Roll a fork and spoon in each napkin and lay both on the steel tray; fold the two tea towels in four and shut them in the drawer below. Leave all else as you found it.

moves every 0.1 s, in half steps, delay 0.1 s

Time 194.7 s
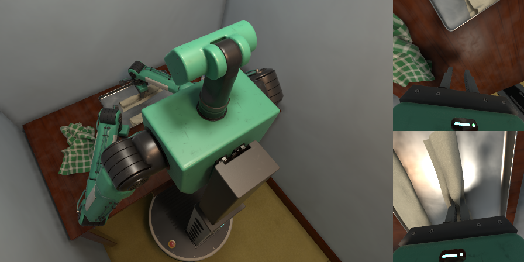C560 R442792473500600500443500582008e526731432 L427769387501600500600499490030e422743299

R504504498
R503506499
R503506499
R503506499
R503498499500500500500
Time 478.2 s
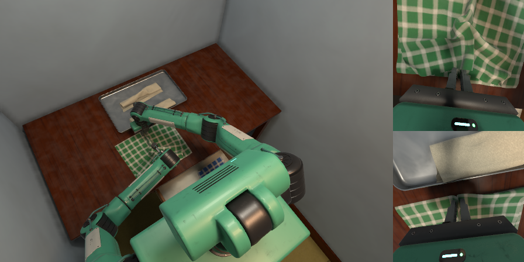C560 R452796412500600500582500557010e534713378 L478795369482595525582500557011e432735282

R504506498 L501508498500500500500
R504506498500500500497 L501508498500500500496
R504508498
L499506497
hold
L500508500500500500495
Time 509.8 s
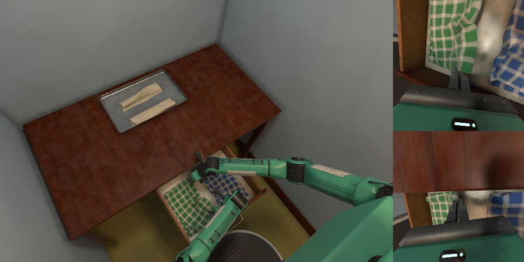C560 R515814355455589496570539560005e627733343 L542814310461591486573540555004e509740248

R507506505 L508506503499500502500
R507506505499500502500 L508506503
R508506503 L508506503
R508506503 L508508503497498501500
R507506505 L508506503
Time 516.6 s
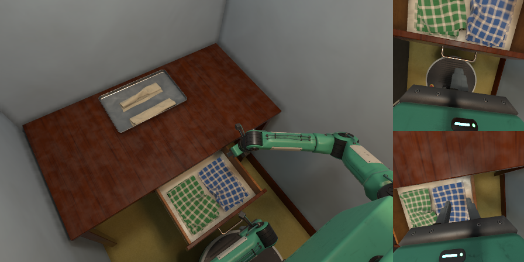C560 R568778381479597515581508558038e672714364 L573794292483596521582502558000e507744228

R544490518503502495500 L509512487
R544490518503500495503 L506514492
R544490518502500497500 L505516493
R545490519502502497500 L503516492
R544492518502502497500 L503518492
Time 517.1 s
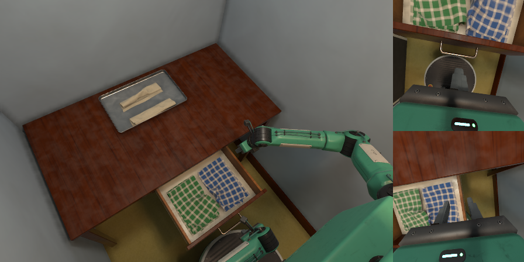C560 R580776386483597517582504558044e681710365 L576798290484596523582500557000e508745225

R544492518502500497505 L502520494
R542492517502500497500 L502520497
R542494517 L501520496
R534496511502500497500 L501518496
R523496509 L502512497
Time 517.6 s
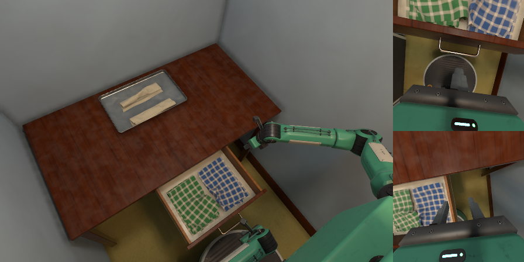C560 R591774391485597519582501557049e689705364 L576803289484596522582500557000e509745224

R512496503 L501506498
hold
hold
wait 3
L498500496
Le492498504
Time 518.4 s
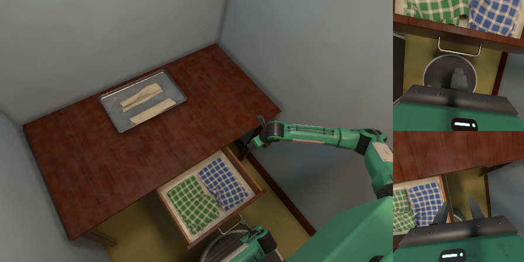C560 R594774393486597520582500557049e692704364 L576805289484596522582500557000e510746223

Re497494505
L498498499
hold
hold
L499504497
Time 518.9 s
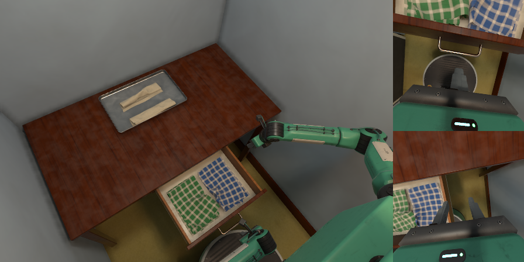C560 R594774393486597520582500557049e692703364 L576805289484596522582500557000e509745224

L499510497
L499520497
L500524500
L500526500
L500524500
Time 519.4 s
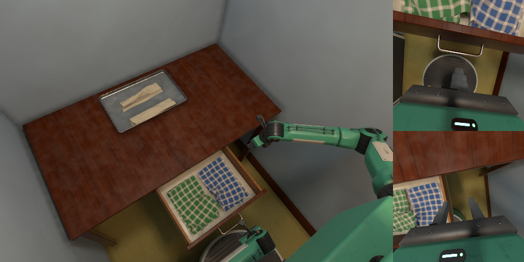C560 R594774393486597520582500557049e692703364 L576809289484596522582500557000e510745224

L497524501
L496524502
L498524503
L497522505e499500509
L493520510
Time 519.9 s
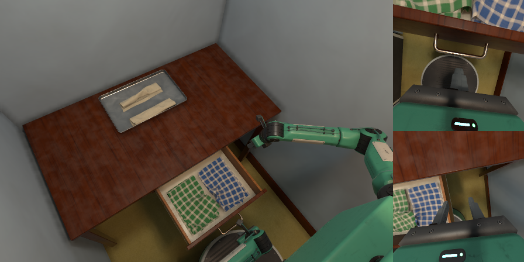C560 R594774393486597520582500557049e692703364 L575816290484596522582500557000e511746224

L489518512
L492514509
L495510507
R499496497
hold
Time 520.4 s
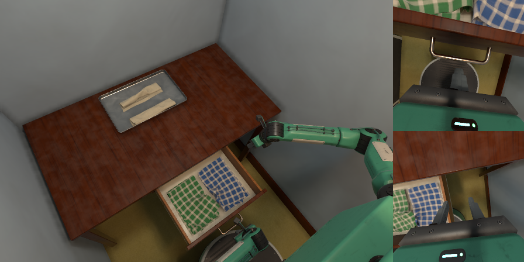C560 R594774393486597520582500557049e692703364 L574821292484596522582500557000e511746225

hold
hold
L495500504
L490500510
L486498517
L483498522
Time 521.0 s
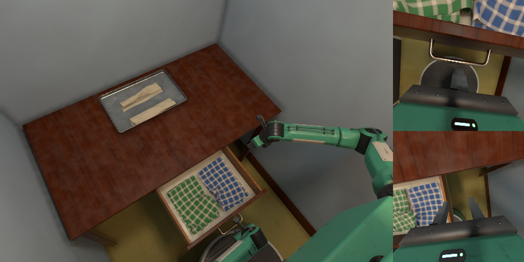C560 R594774393486597520582500557049e692703364 L573821294484596522582500557000e511746226

L480500525503500499500
L480500525e490494518
L475498534e487492523
L471498536
L471498536
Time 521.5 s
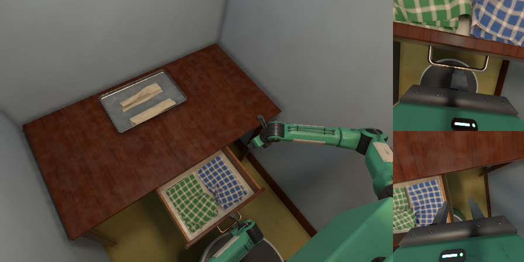C560 R594774392486597520582500557049e692703364 L569821299485596523582499557000e509745229

L471498536
L473498532
L472498534
L472498534
L472500534504500505500
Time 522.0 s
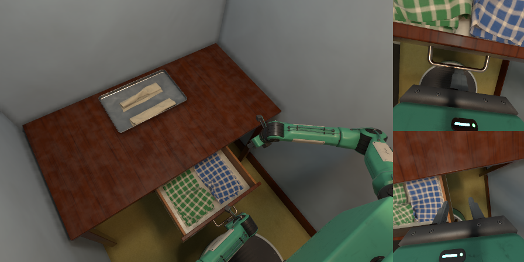C560 R594774393486597520582500557049e692703364 L564821307486596523582499557000e507743233

L472500534e493492522
L472498534e491490523
L472498534
L472498534
L472498534
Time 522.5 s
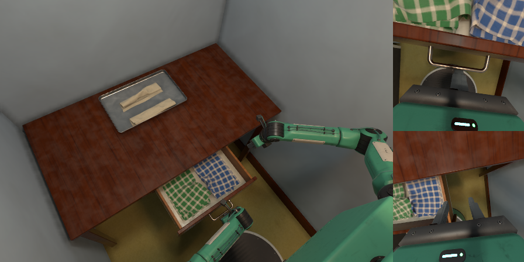C560 R594774393486597520582500557049e692703364 L559821313485596523582500557000e506742237

L472498534
L472498534
L472498534503500502500
L472496534
L472496534e493490522
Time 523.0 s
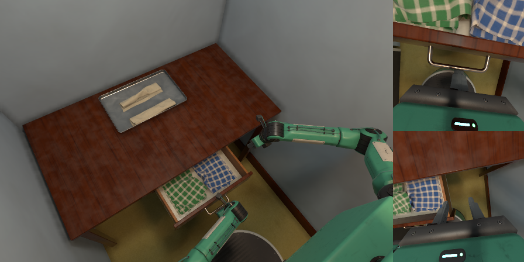C560 R594774393486597520582500557049e692703364 L554821320485596523582500557000e506741240

L472496534e493490524
L472496534e495492521
L474496535e496492519
L474496535
L475496534
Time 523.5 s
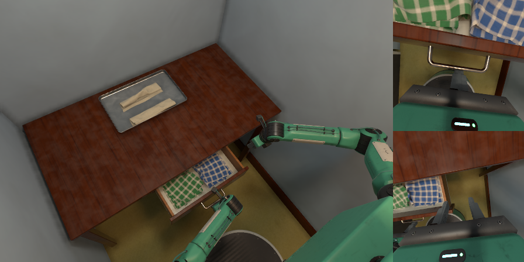C560 R594774393486597520582500557049e692703364 L549821328485596523582499557000e504739246

L472496534
L472496534505500503500
L472496534
L473496532
L475496534
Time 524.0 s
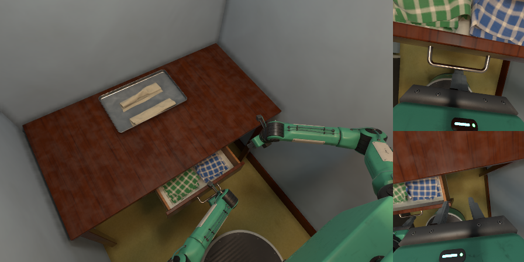C560 R594774393486597520582500557049e692703364 L544821334484596524582499557000e505738249

L474496535
L474496535e498488525
L475496534
L472496534
L473496532
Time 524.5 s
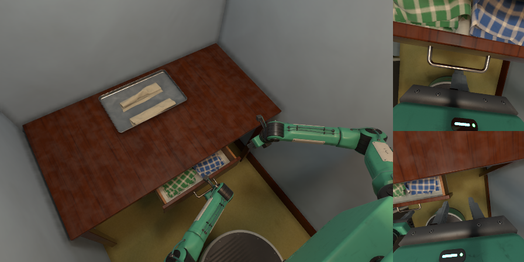C560 R594774393486597520582500557049e692703364 L540821341484596524582499557000e505736253

L472496534
L472496534
L475496534
L475494534503500502500
L474494531
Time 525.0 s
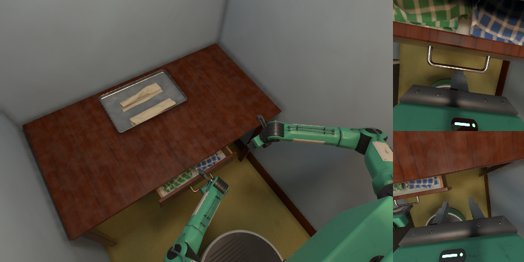C560 R594774393486597520582500557049e692703364 L535821348484596524582499557000e506734258

L476494527
L481494521
hold
hold
hold
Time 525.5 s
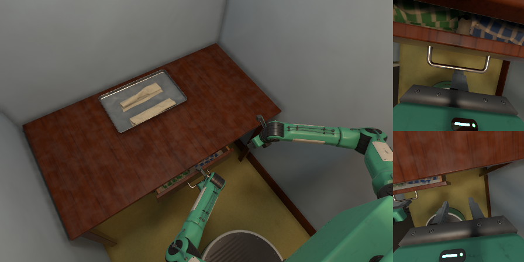C560 R594774393486597520582500557049e692703364 L531821353484596525582499557000e506733261

L493494507
L492494509
L490494510
L488494514503500502500
L485494514
L485494514
